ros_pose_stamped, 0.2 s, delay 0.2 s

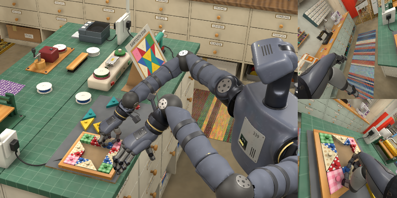R 502 -444 884, 3 0 -100, 100 9 3, 7, tips 18 31 106, 19 61 107, 6 45 63, -10 43 56, -22 42 51. L 536 -7 1171, 0 0 -100, -100 0 0, 96, tips 15 12 123, 21 -106 124, 4 -106 125, -13 -107 122, -28 -104 102. Camera 851 926 2064, -30 -78 -56, -94 35 1
right_pose: {position: {x: 0.5023, y: -0.4445, z: 0.8842}, orientation: {x: 0.673, y: 0.739, z: 0.008, w: 0.010}}
right_gripper: {position: 0.0072}
right_thumb: {thumb_x: 0.0182, thumb_y: 0.0305, thumb_z: 0.1057}
right_index: {index_x: 0.0192, index_y: 0.0608, index_z: 0.1075}
right_middle: {middle_x: 0.0064, middle_y: 0.0448, middle_z: 0.0629}
right_ring: {ring_x: -0.0102, ring_y: 0.0429, ring_z: 0.0556}
right_little: {little_x: -0.0218, little_y: 0.0416, little_z: 0.0507}
left_pose: {position: {x: 0.5364, y: -0.0069, z: 1.1709}, orientation: {x: 0.707, y: -0.707, z: 0.000, w: 0.000}}
left_gripper: {position: 0.0960}
left_thumb: {thumb_x: 0.0151, thumb_y: 0.0120, thumb_z: 0.1231}
left_index: {index_x: 0.0211, index_y: -0.1057, index_z: 0.1242}
left_middle: {middle_x: 0.0040, middle_y: -0.1062, middle_z: 0.1253}
left_ring: {ring_x: -0.0125, ring_y: -0.1069, ring_z: 0.1216}
left_little: {little_x: -0.0281, little_y: -0.1044, little_z: 0.1022}

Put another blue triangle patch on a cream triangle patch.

right_pose: {position: {x: 0.5021, y: -0.4450, z: 0.8888}, orientation: {x: 0.673, y: 0.739, z: 0.008, w: 0.011}}
right_gripper: {position: 0.0112}
right_thumb: {thumb_x: 0.0192, thumb_y: 0.0287, thumb_z: 0.1065}
right_index: {index_x: 0.0193, index_y: 0.0642, index_z: 0.1075}
right_middle: {middle_x: 0.0064, middle_y: 0.0448, middle_z: 0.0628}
right_ring: {ring_x: -0.0104, ring_y: 0.0431, ring_z: 0.0552}
right_little: {little_x: -0.0213, little_y: 0.0416, little_z: 0.0508}
left_pose: {position: {x: 0.5365, y: -0.0069, z: 1.1710}, orientation: {x: 0.707, y: -0.707, z: 0.000, w: 0.000}}
